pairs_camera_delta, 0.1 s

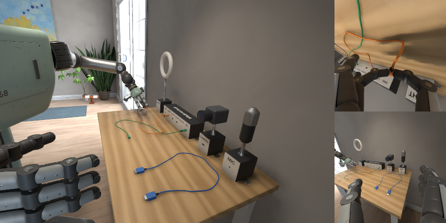R -153 64 233, 63 -17 76, 77 23 -59, 126, tips 0 -75 145, 23 74 147, 0 74 147, -23 74 147. L -145 -25 1079, 54 84 -4, 2 4 100, 5, tips 0 14 129, 23 -77 145, 0 -9 131, -23 -77 145. Base. Camera 426, 6 -93 -35

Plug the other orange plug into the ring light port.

R: position x=+0 y=+0 z=+0 rotation rx=+0.1 ry=+0.0 rz=+0.0 | L: position x=+5 y=-9 z=+38 rotation rx=-0.5 ry=-11.3 rz=-4.3 grip=-5 thumb thumb_x=+0 thumb_y=-16 thumb_z=-11 index index_x=+0 index_y=-1 index_z=+0 middle middle_x=+0 middle_y=+25 middle_z=-19 ring ring_x=+0 ring_y=+0 ring_z=+0 | base forward=+0 left=+0 turn_left=+0.0
